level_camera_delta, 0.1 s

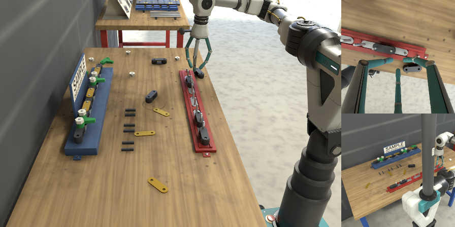R 128 592 1339, -4 100 1, 23 0 97, 33, tips 0 -23 200, 20 12 200, -20 12 199. Base. Camera 666, 1 53 85, 100 -3 0

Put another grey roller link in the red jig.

R509500512499551499499t500500500i500500500m501500500 B500500500
